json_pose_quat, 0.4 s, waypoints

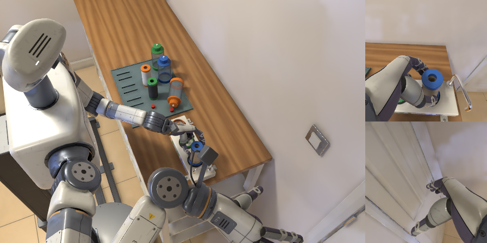R 435 -505 666, 88 0 -48, 6 -99 12, 96, tips 15 -12 123, 21 106 124, 4 106 125, -13 107 122, -28 104 102. L 500 -13 130, 21 -56 -80, -93 -36 1, 61, tips 15 -9 124, 24 -85 126, 6 -85 126, -10 -40 65, -21 -39 60. Base. Camera 183 -637 1269, 23 54 -81, 93 -37 1
{"right": {"position": [0.435, -0.505, 0.666], "rotation": [0.035, 0.859, 0.055, 0.508], "gripper": 0.096, "thumb": [0.015, -0.012, 0.123], "index": [0.021, 0.106, 0.124], "middle": [0.004, 0.106, 0.125], "ring": [-0.013, 0.107, 0.122], "little": [-0.028, 0.104, 0.102]}, "left": {"position": [0.500, -0.013, 0.130], "rotation": [0.180, 0.783, -0.537, 0.256], "gripper": 0.061, "thumb": [0.015, -0.009, 0.124], "index": [0.024, -0.085, 0.126], "middle": [0.006, -0.085, 0.126], "ring": [-0.010, -0.040, 0.065], "little": [-0.021, -0.039, 0.060]}, "base": [0.000, 0.000, 0.000]}

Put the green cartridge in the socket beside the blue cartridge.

{"right": {"position": [0.435, -0.504, 0.666]}, "left": {"position": [0.484, 0.047, 0.166], "rotation": [0.175, 0.803, -0.498, 0.276], "gripper": 0.064, "thumb": [0.015, -0.007, 0.124], "index": [0.024, -0.086, 0.125], "middle": [0.006, -0.086, 0.126], "little": [-0.021, -0.040, 0.059]}}
